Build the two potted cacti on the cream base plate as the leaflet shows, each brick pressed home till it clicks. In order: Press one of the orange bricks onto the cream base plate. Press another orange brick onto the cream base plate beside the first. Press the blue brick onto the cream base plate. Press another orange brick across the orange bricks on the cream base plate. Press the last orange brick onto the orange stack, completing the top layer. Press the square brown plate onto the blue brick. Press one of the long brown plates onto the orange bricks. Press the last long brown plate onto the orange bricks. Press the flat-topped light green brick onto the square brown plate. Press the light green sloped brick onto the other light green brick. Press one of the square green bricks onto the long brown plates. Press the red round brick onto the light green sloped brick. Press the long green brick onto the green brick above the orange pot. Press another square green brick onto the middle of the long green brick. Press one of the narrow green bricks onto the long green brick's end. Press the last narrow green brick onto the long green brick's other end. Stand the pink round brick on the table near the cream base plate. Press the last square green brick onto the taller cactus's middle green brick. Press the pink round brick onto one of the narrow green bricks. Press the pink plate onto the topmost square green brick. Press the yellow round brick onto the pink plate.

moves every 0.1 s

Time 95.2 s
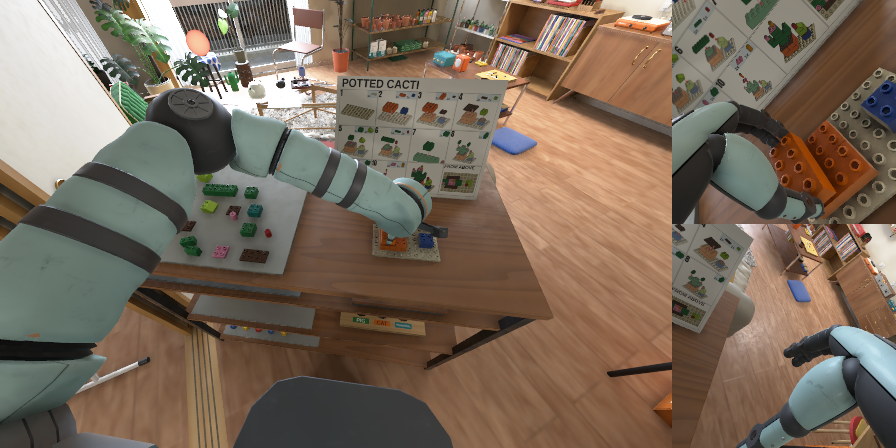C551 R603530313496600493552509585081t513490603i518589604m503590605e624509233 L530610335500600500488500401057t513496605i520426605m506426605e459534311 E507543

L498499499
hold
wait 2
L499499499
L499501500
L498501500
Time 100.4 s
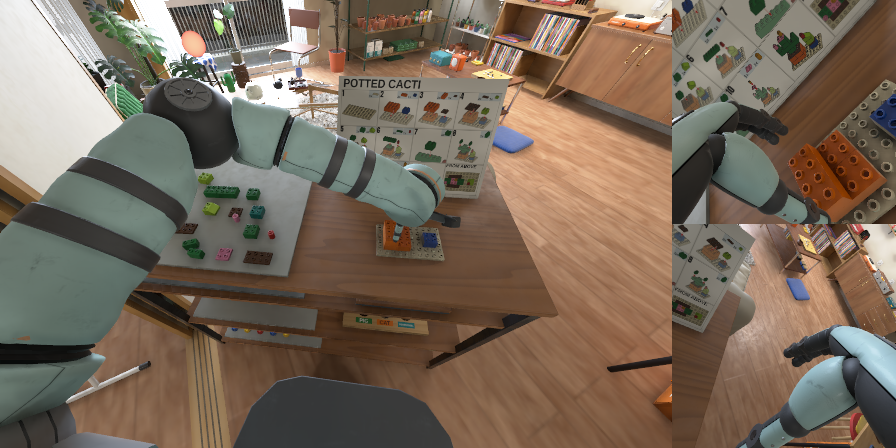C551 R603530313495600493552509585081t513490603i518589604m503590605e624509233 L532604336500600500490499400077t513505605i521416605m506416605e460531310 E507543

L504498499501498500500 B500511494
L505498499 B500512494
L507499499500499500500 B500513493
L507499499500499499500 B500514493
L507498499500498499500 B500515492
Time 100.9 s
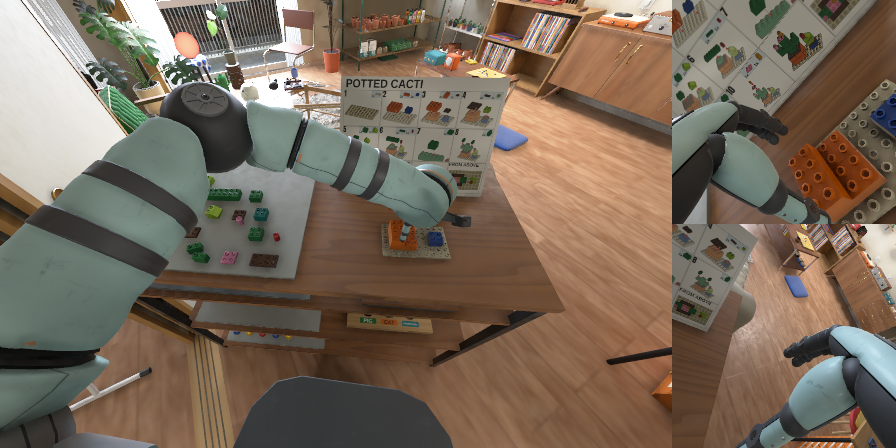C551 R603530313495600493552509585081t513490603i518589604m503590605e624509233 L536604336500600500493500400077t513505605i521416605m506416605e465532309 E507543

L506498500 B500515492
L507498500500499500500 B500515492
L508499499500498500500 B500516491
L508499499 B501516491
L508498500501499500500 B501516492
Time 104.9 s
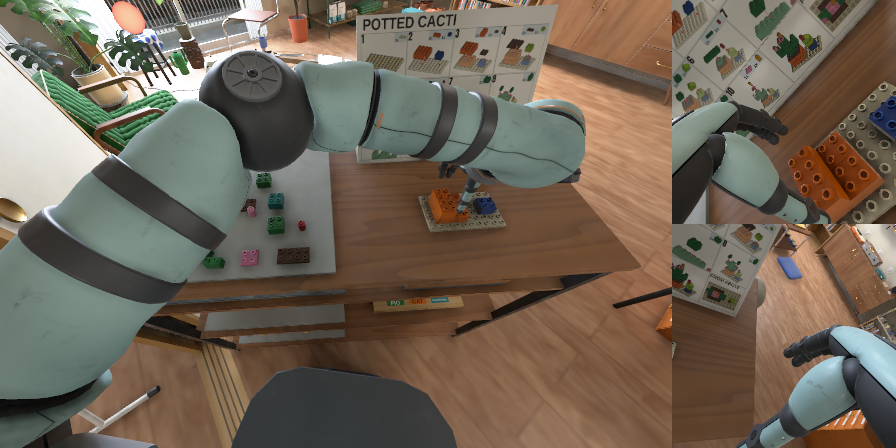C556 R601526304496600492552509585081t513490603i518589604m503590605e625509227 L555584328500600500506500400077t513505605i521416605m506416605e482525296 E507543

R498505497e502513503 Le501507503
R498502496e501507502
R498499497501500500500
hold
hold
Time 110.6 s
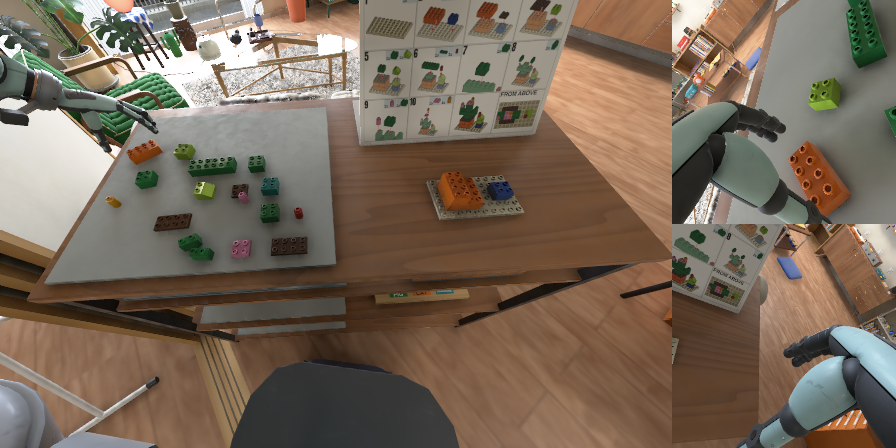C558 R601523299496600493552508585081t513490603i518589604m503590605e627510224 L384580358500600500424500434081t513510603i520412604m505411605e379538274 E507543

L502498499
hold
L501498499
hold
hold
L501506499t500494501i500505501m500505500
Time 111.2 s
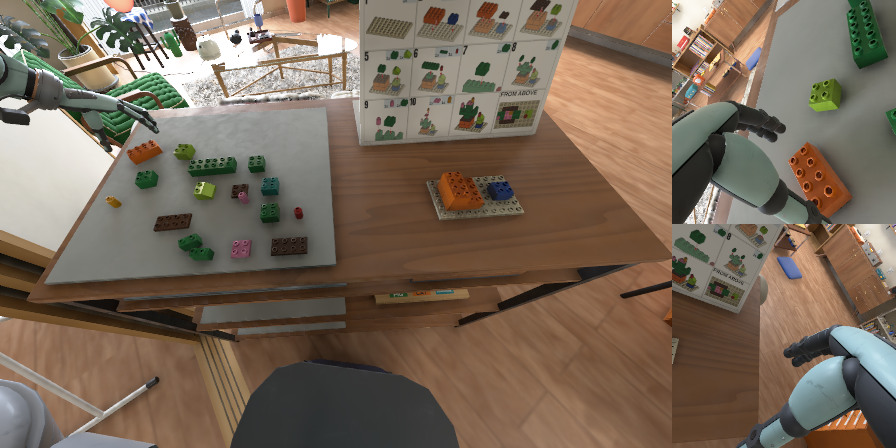C558 R601523298496600493552508585081t513490603i518589604m503590605e627510224 L384580358500600500425500434081t513510603i520412604m505411605e379538274 E507543

L500513499500499500500
L500514499m500505500
L501512499t500494501i500504501m500501500
L501508498t499500500i500501500m500501500
L501503499t500501500
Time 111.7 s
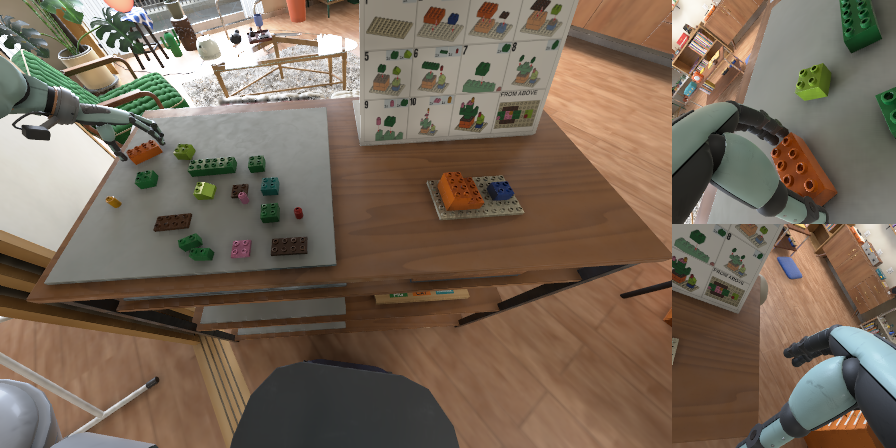C558 R601523298496600493552508585081t513490603i518589604m503590605e627510224 L384587358500600500425500434073t512503605i519418605m505416605e379541274 E507543

L500500499
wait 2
Lt500497500i500503500m500503500
Lt500495500i500506500m500505500
Lm500505500
Lt500496500i501505500m500505500
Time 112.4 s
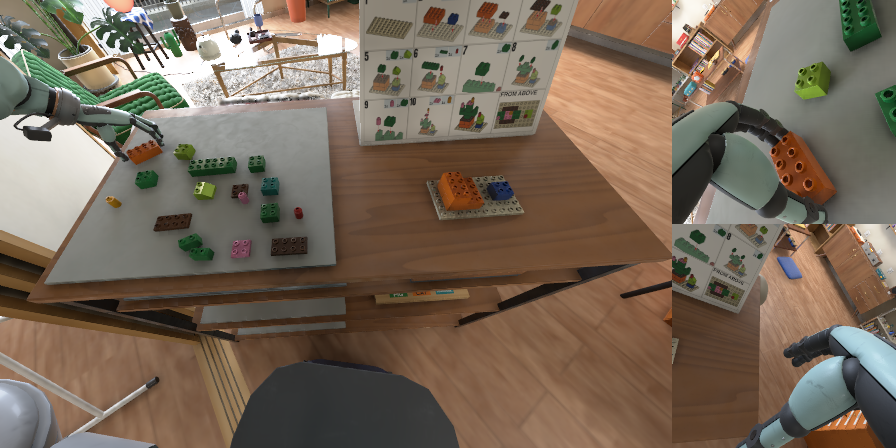C558 R601523298496600493552508585081t513490603i518589604m503590605e627510224 L384588359500600500425500434066t513500605i519423605m505421605e379541274 E507543

Lt500496500i501506500m500505500
Lt500495500i500506500m500505500
Lt500501500i500501500m500505500
Lt500499500i500501500m501500500
Lt501484500i499508500m500506499
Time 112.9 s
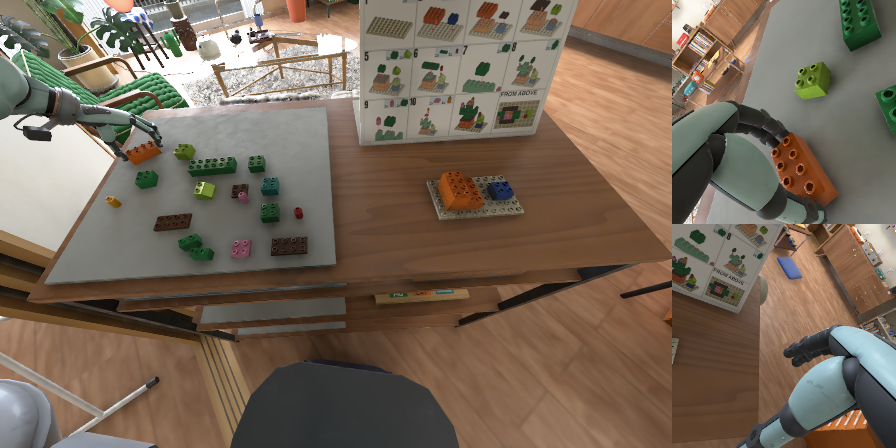C558 R601523298496600493552508585081t513490603i518589604m503590605e627510224 L384588359500600500425500434062t513500604i520426605m505425605e379541274 E507543

Lt502468497i499515499m500512498
L501497498t503459492i498521498m499519496
L501488498
L501478498t503460491i498522497m499520496
L506472497501498500500m500520496
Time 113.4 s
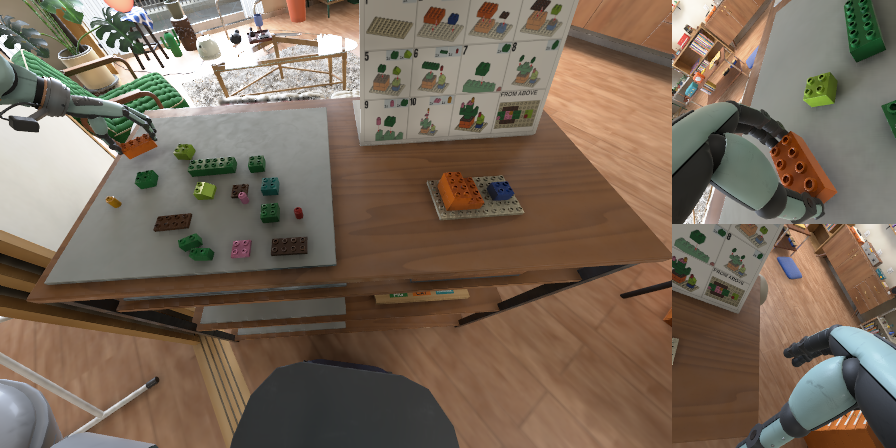C558 R601523298496600493552508585081t513490603i518589604m503590605e627510224 L385582358500600500425500433057t513496605i520426605m505426605e379539273 E507543

L513472495500496500500t502461491i499523497
L526476492500495500500
L539482488500494500500
L547488485500493500500
L550493484500492499500e497487489
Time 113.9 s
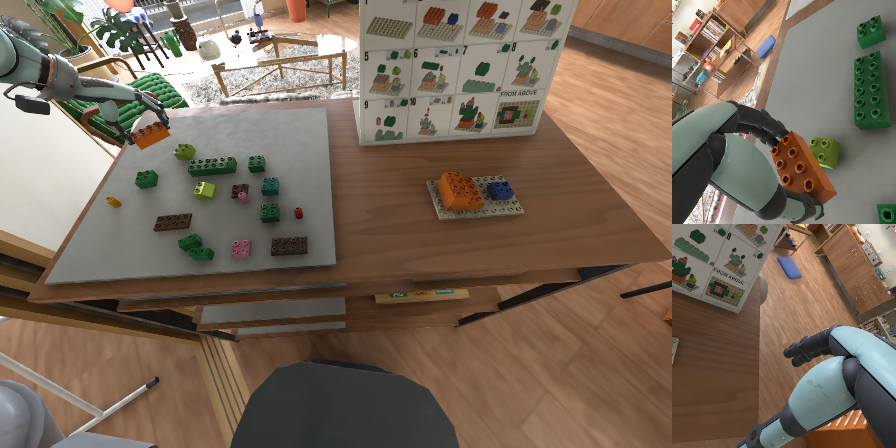C558 R601523299496600493552508585081t513490603i518589604m503590605e627510224 L403572353499600500434499425057t512496605i521427605m506426605e375531266 E507543

L552496484500493499500
L552498484500493499500
L552498484500493499500
L552497484500493499500
L552497484500493499500
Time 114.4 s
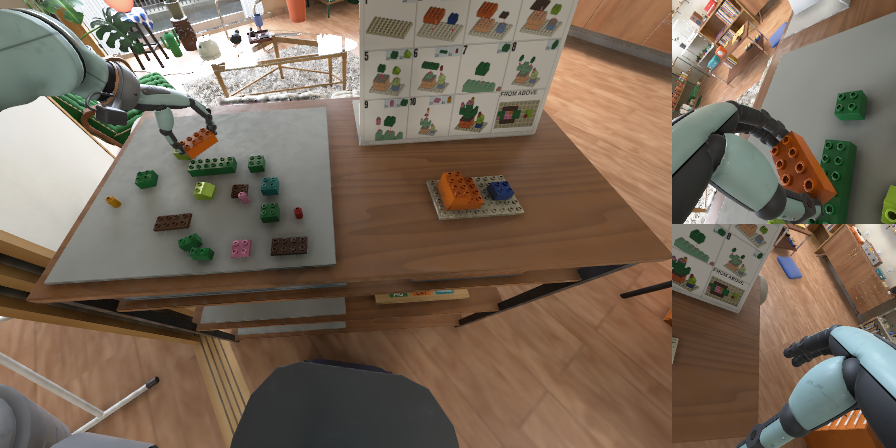C558 R601523299496600493552508585081t513490603i518589604m503590605e626510224 L432572345499600500445500416057t512496605i521427605m506426605e376528265 E507543

L552498484500493499500
L552498484500492500500
L551497484500492500500
L551497485500493499500e521501530
L551497485500493499500e526498532
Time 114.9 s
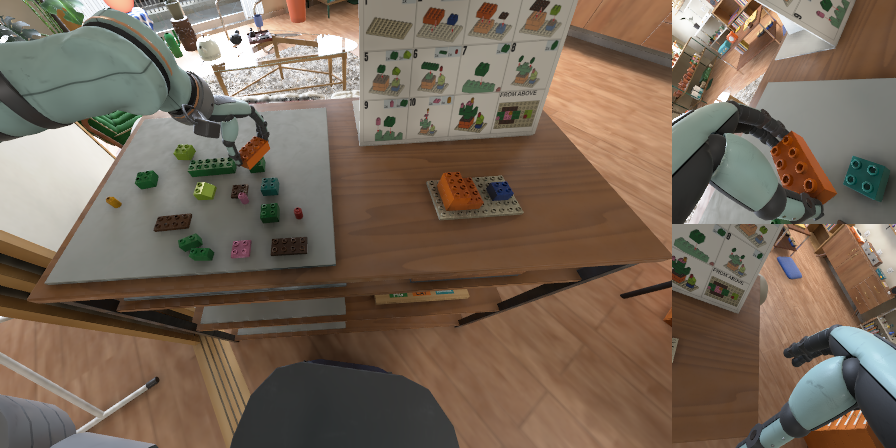C558 R601523299496600493552508585081t513490603i518589604m503590605e626510224 L461571337499600500458500409057t512496605i521427605m506426605e384529278 E507543

L551497484500493499500
L551498484500493499500
L551497484500492499500
L551497484500492500500
L551498484500493500500
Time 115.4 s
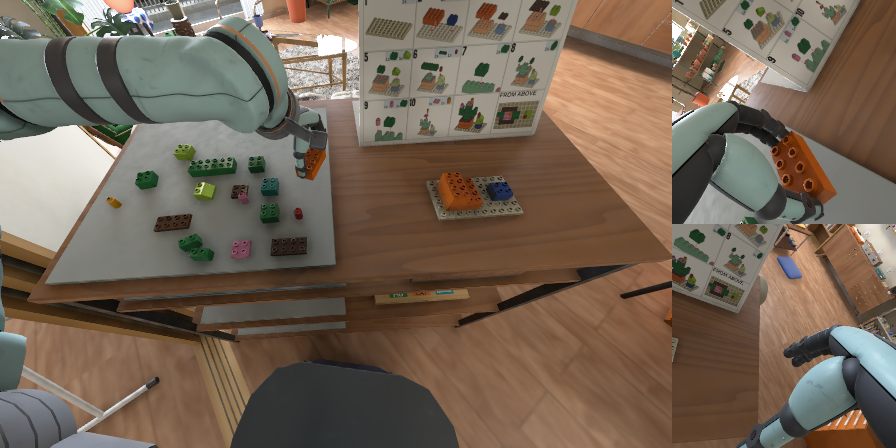C558 R601523299496600493552508585081t513490603i518589604m503590605e626510224 L489571329500600500471500404057t512496605i521427605m506426605e405526296 E507543

L551498484500493499500
L550497484500492499500
L550497484501493500500t504461491i498522497m499520496
L547497485501493500500
L542497486500494499500
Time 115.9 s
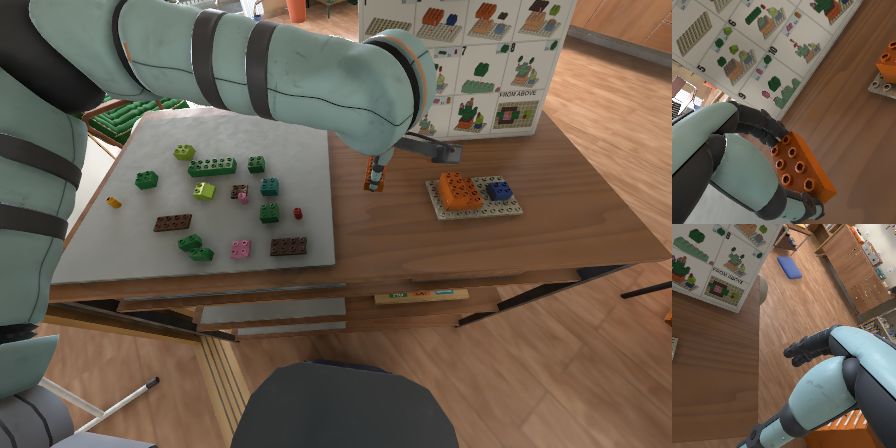C558 R601523299496600493552508585081t513490603i518589604m503590605e626510224 L517570321499600500485500401057t513496605i520427605m505426605e436519304 E507543

L534498488500495499500
L526498491500496499500
L514498495
hold
L499498499
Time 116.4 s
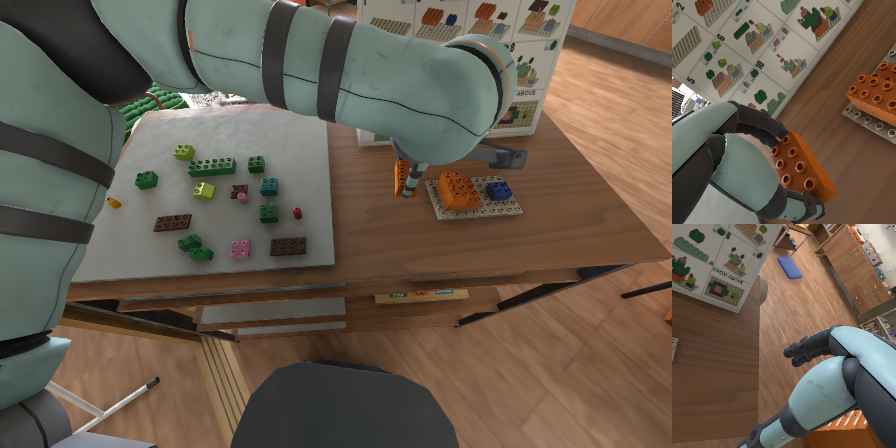C558 R601523299496600493552508585081t513490603i518589604m503590605e626510224 L527570318500600500489500401057t513496605i520427605m505426605e450516303 E507543

hold
hold
hold
hold
L497498499
hold
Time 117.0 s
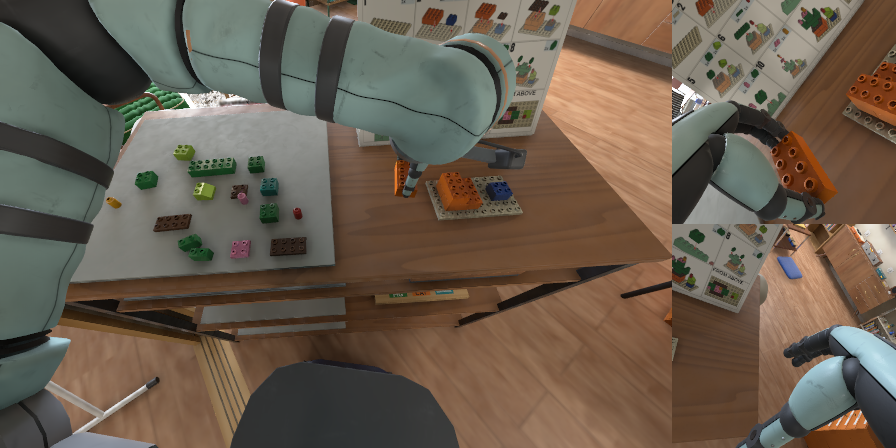C558 R601523299496600493552508585081t513490603i518589604m503590605e626510224 L526570318500600500489500401057t513496605i520427605m505426605e450516303 E507543

hold
L499499499
hold
B500497502
B501486508
B502471516
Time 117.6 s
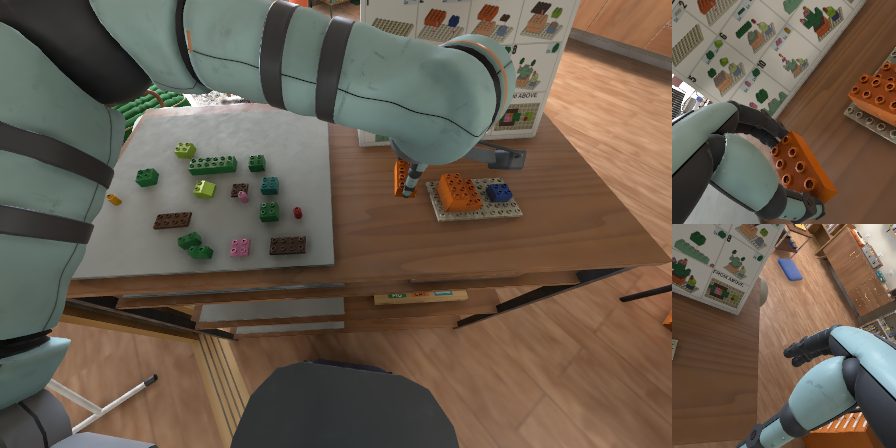C558 R601522299497600493552508585081t513490603i518589604m503590605e627510223 L527570318501600500489500401057t513496605i520427605m505426605e451516304 E507543

B504458524
B505449529
L504499499500499501500 B505444532
B505444532
Lt502460491 B505448530
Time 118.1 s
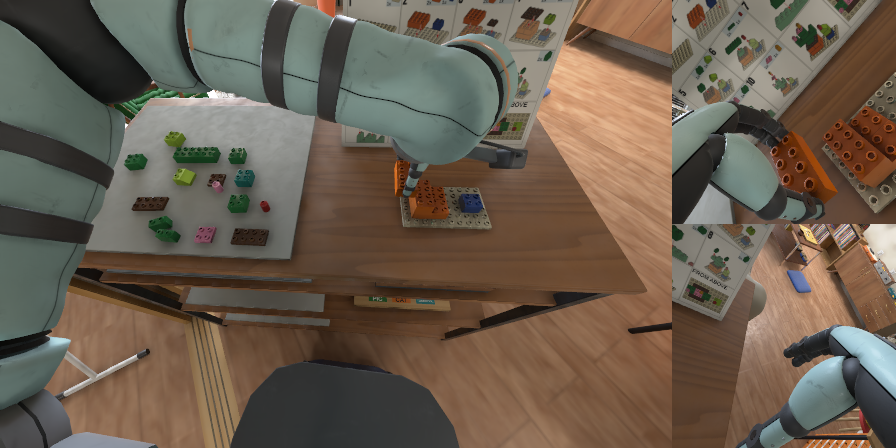C558 R601524299496600493552508585081t513490603i518589604m503590605e622510223 L526570318500600500490500400057t513496605i520427605m505426605e447516304 E507543

B504456525
B503468518
B502483510
hold
hold
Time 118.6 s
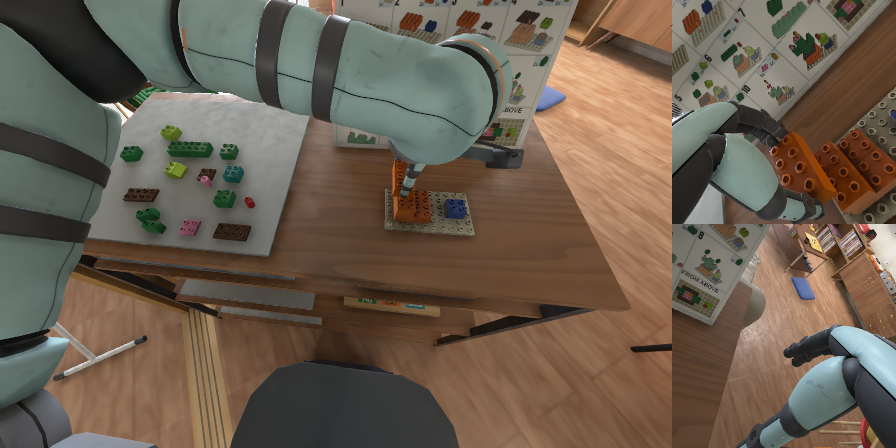C558 R600523299496600493552508585081t513490603i518589604m503590605e625509225 L525570318500600500490500400057t513496605i520427605m505426605e448516303 E507543

hold
hold
hold
hold
hold
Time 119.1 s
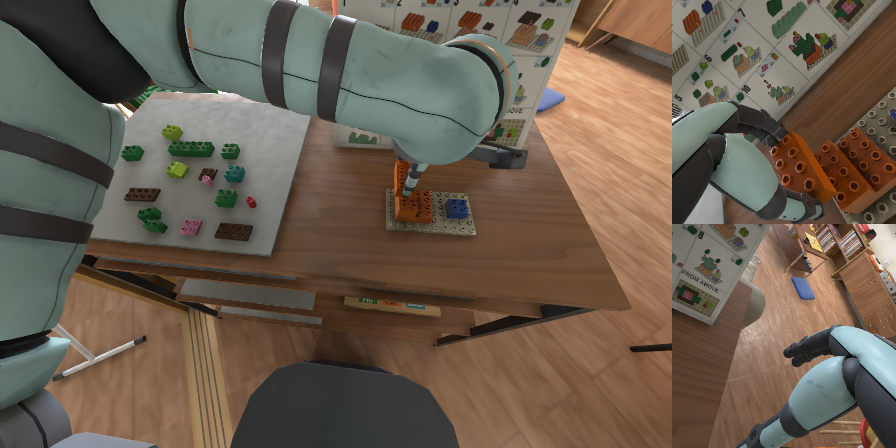C558 R601523299496600493552508585081t513490603i518589604m503590605e625510224 L526570318500600500490500400057t513496605i520427605m505426605e450516303 E507543

hold
hold
hold
R500497498 L500499499
R499494498e500497502 L499500499e501501500
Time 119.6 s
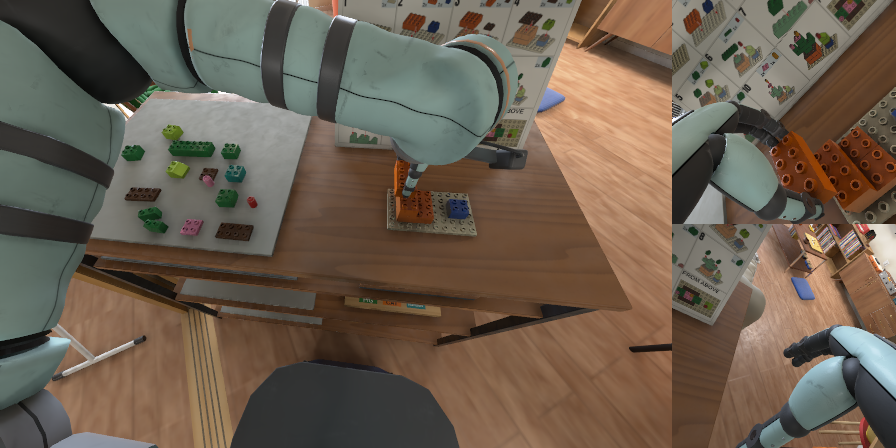C558 R601523298496600493552508585081t513490603i518589604m503590605e626510224 L526571318500600500490500400057t513496605i520427605m505426605e450516303 E507543

R498490498e500493502 Le500500499
R498486497e500488500 Le501498498
R498483497501500500500e499485499 L499500499e501497498
R499482498e499482499 Le501497497
R499481499e499480500 Le501496496
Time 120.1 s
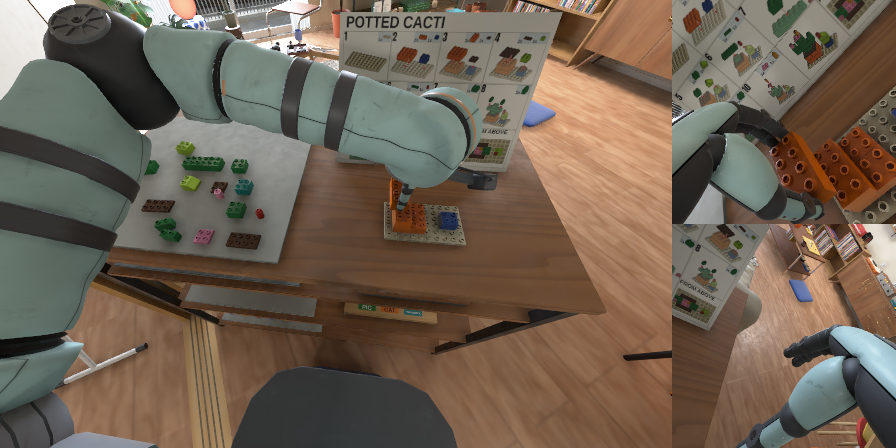C556 R601525303496600494552508585081t513490603i518589604m503590605e626514229 L527581324500600500490500401057t513496605i520427605m505426605e451524307 E507543

R499480500e498478500 L499499499e501494495
R499480500e498479500 Le501496496
R498480499e498480501 Le501496495
R498481500e499481501 Le501495495
R499483500e499482501 L499498499e501495495
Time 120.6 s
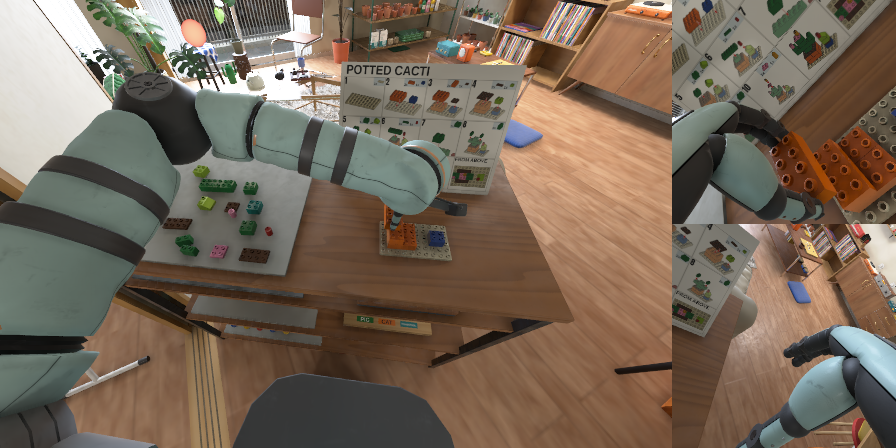C552 R602528311496600494552508585081t513490603i518589604m503590605e626515235 L528594331500600500490499401057t513496605i520427605m505426605e452533312 E507543

R499486500e499486502 Le501496496
R499489500e499490502 Le500497497
R499492500500500500500e499494503 L498498500
hold
L499498499
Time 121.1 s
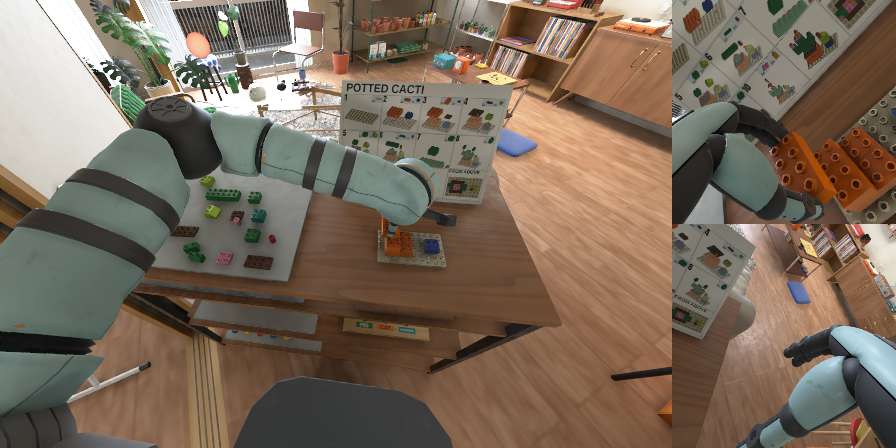C551 R603530314496600493553508585081t513490603i518589604m503590605e627516238 L528599333500600499490499401057t513496605i520427605m505426605e453536313 E507543

hold
R499497499
hold
hold
L506498498
L517499497
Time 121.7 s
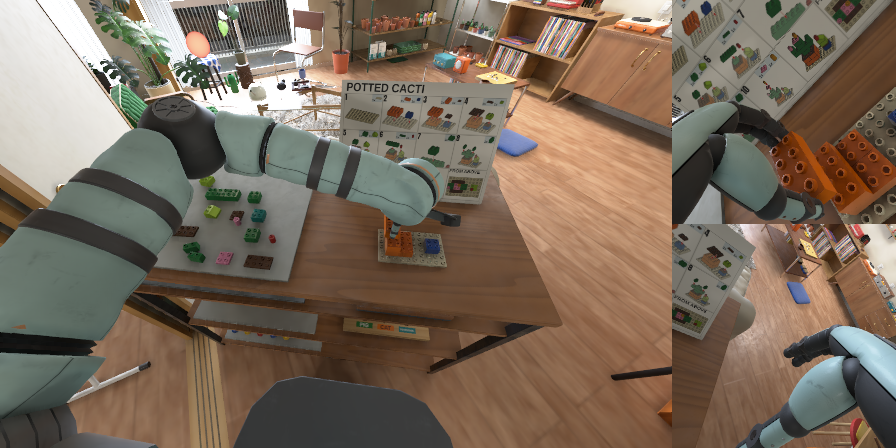C551 R603529314496600493552508585081t513490603i518589604m503590605e627516238 L531599333500600500490500401057t513496605i520427605m505426605e454536313 E507543

L524503496
L526507495
L520510496501501499500
L511513497
L503512498
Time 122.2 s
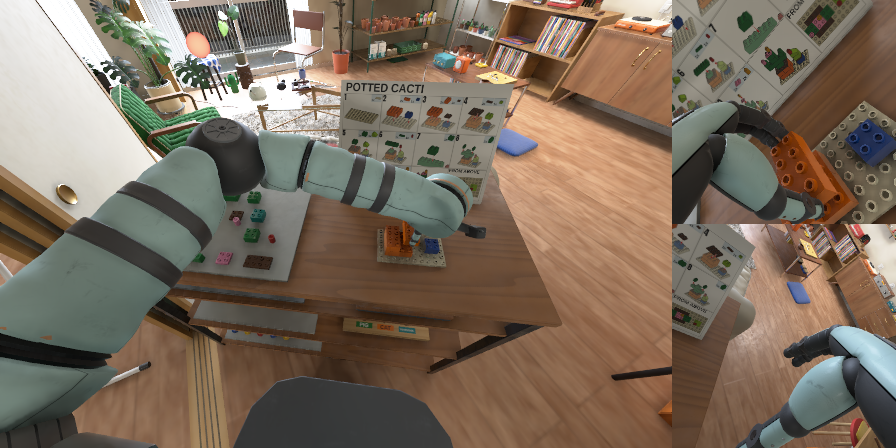C551 R603530314496600493552508585081t513490603i518589604m503590605e626516238 L541605332500600500489500401057t513496605i520427605m505426605e465541310 E507543

L499508499
L499507499
L499506499
L499504499
L499502499
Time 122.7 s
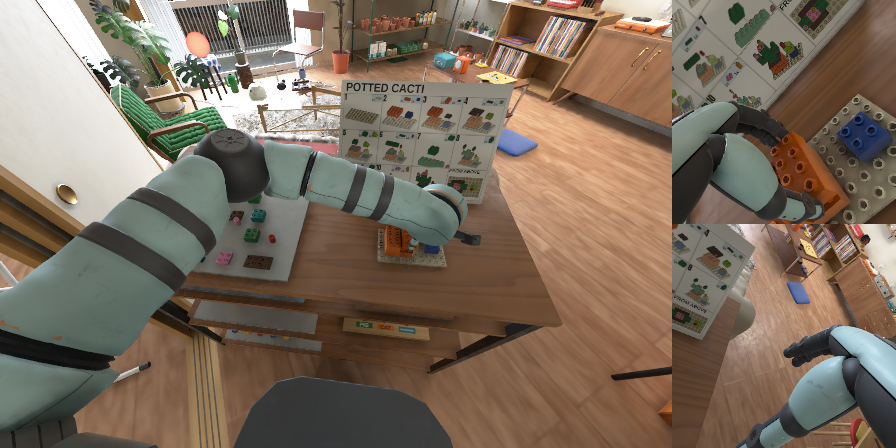C551 R603529314496600493552508585081t513490603i518589604m503590605e626516238 L541609332500600500489500401057t513496605i520427605m505426605e466545310 E507543

hold
L498499499
L499499499
L499499499
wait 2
L496500499500499500500
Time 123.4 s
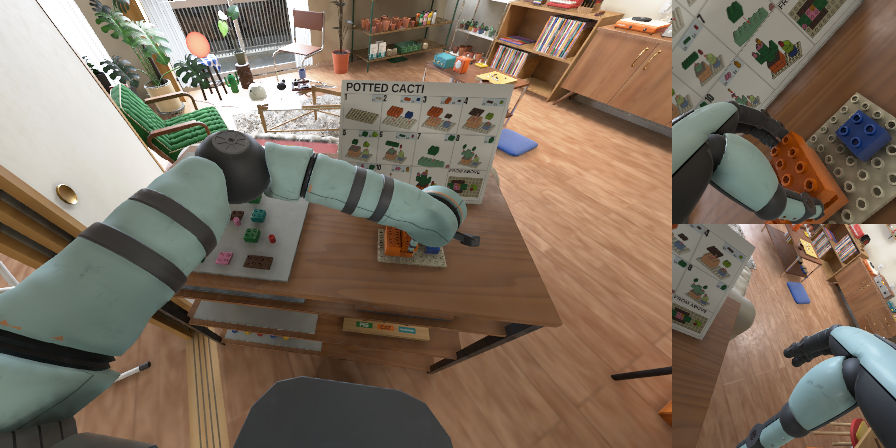C551 R603529314496600493552508585081t513490603i518589604m503590605e626516238 L541610332500600500489500401057t513496605i520427605m505426605e466545310 E507543

L494502500500498499500
L496502500
L499501499
hold
L498499500
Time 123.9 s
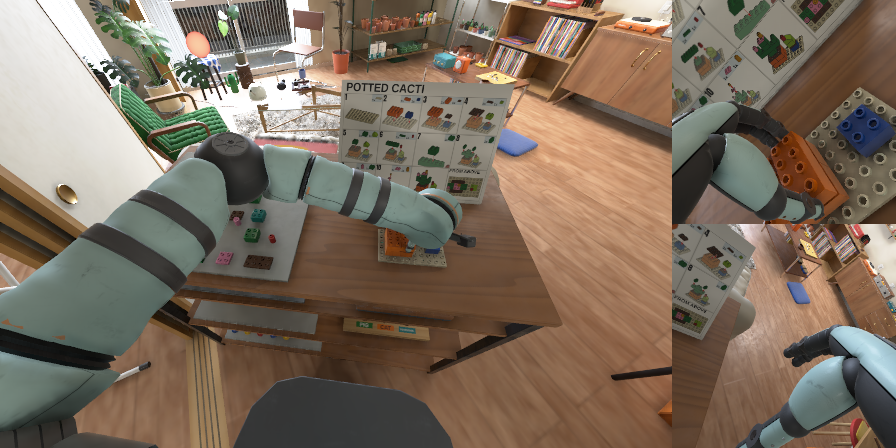C551 R603529314496600493552508585081t513490603i518589604m503590605e626516238 L540611332501600500491500400057t513496605i520427605m505426605e466546310 E507543

hold
L497498499
L498498497
L500499497
L500504499
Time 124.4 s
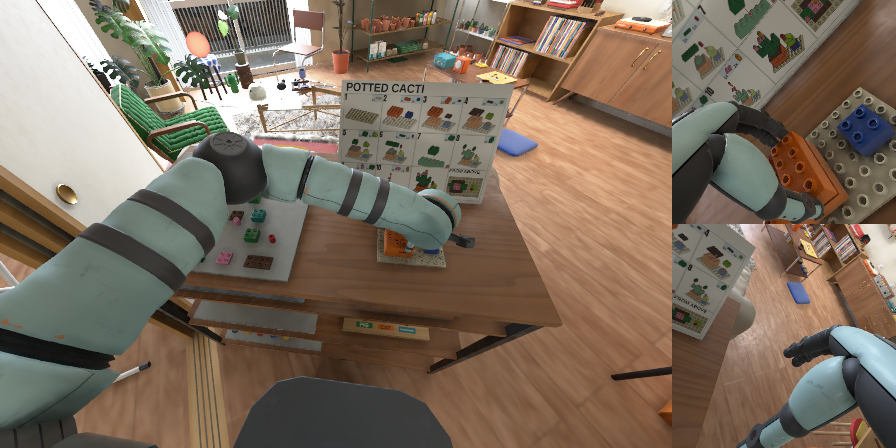C551 R603529314496600493552508585081t513490603i518589604m503590605e626516238 L540611331501600500491500400057t512496605i520427605m505426605e465546310 E507543

L499508500
L498510500
R499499501499500500500 L498512500
L500511500
R499499501 L500508499
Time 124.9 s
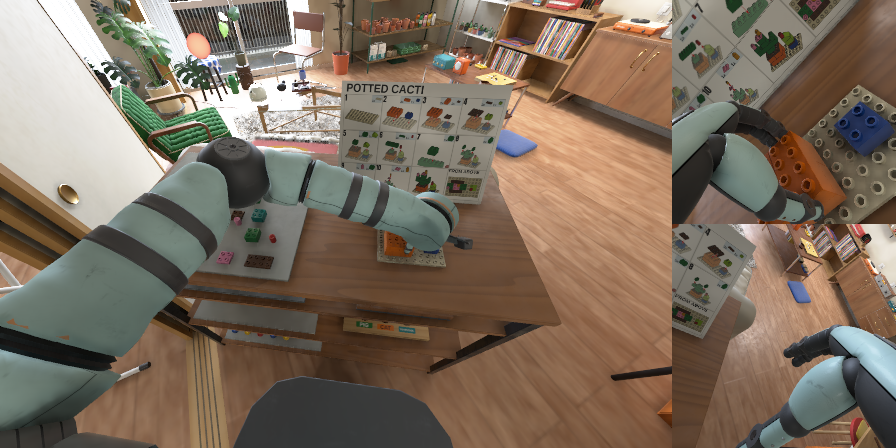C551 R603529314496600493552508585081t513490603i518589604m503590605e626516240 L540613333501600501491501400057t512497604i520428605m505427604e466548311 E507543

L499503499
L499498499
L499498499
hold
hold
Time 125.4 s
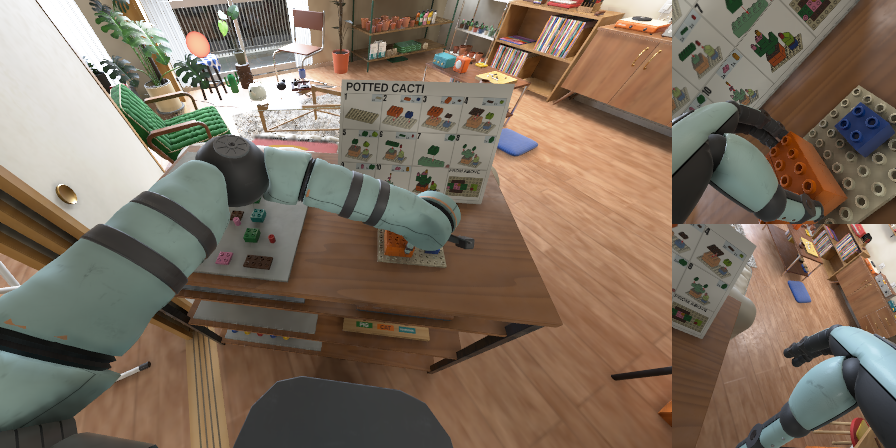C551 R603530314496600493552509585081t513490603i518589604m503590605e626515238 L540613332501600500491500400057t512497604i520428605m505427605e465547310 E507543

Lt502469496i499516499m500514498
Lt501489500i500505500m500505500
Lt500501500i500499500m499500500
L499498500t500501500i500499500m500499500
Lt500502500i500498500m500498500
L499496499t500501500i500498500m500498500
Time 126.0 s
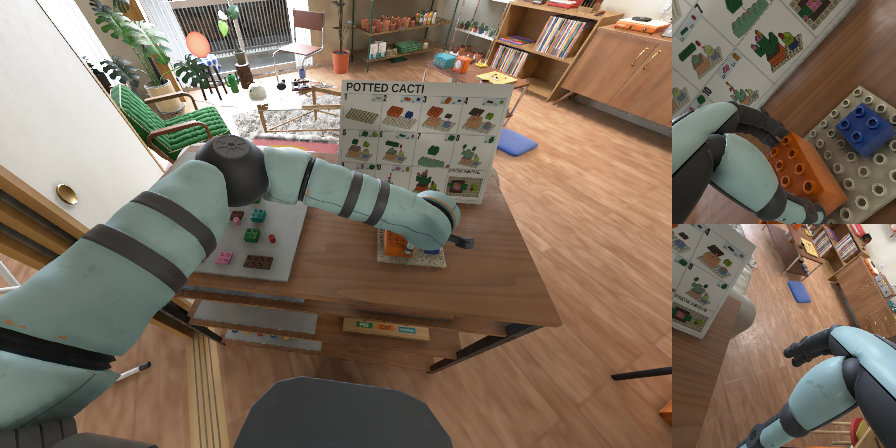C551 R603529314496600493552509585081t513490603i518589604m503590605e626515238 L540612332501600500491500400063t512501604i520425605m505425605e465547310 E507543

L499490499t500504500i500494500m500495500
L499484499500500501500t501507500i500491500m500491500
L499481499t501505500m500493500
L499482499t501502500
L499488499t500499500
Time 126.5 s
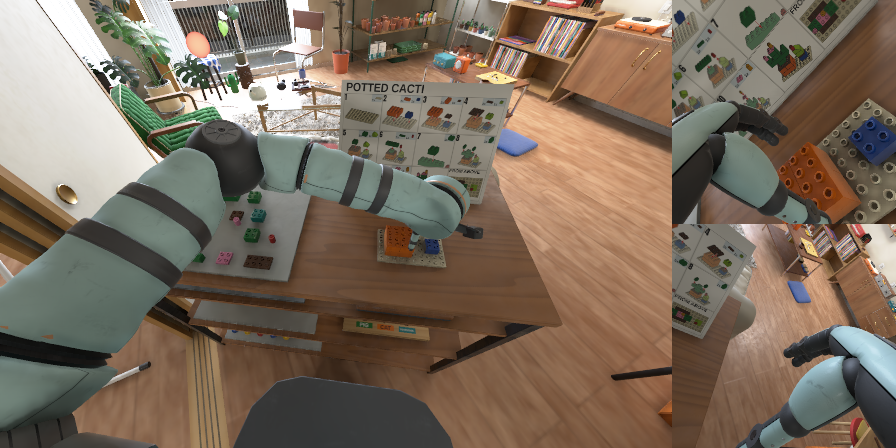C551 R603529314496600493552508585081t513490603i518589604m503590605e626515238 L540605332500600500491500400077t513506604i520416605m505417605e465542311 E507543

Lt500499500
Lt500499500
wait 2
Lt500501500i499500500m500505500
Lt500502500i496498500m499521495
Lt500504499i494496499m499541478
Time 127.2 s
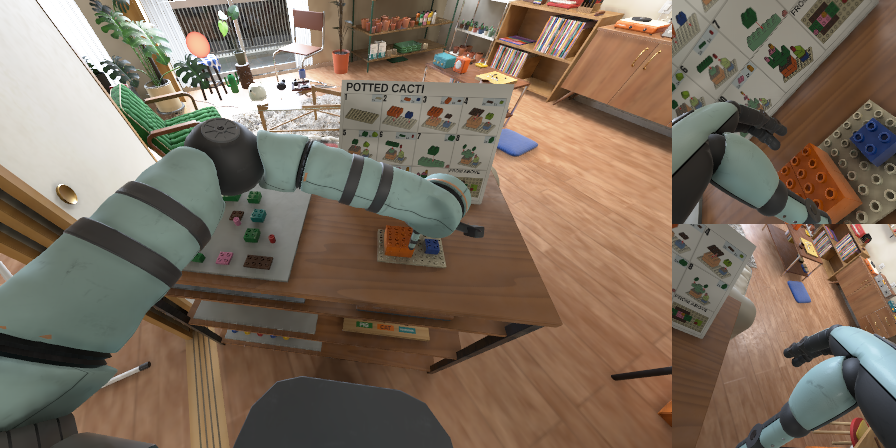C551 R603529314496600493552508585081t513490603i518589604m503590605e626515238 L540604332500600500491500400072t513507604i518414605m504430603e465542310 E507543

Lt500504499i494496499m500540464
Lm502525466
hold
Lt500501500i499500500m500502492
Lm500501495
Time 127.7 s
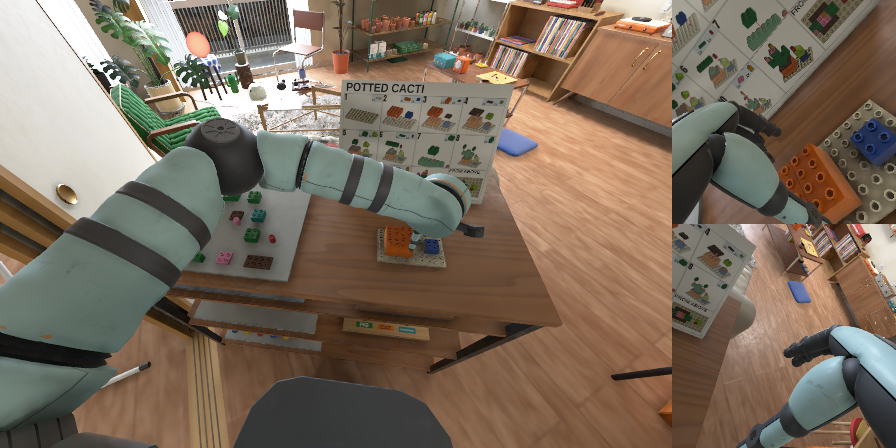C551 R603529314496600493552508585081t513490603i518589604m503590605e626515238 L540604332500600500491500400061t513510603i513411604m505463565e465542310 E507543

L499497499t500493501i499502501
L499489499t500490498i499508501
L497480500t500489495i500511497
L488478502t500488488i500512492
L476481504t500489488i500512486
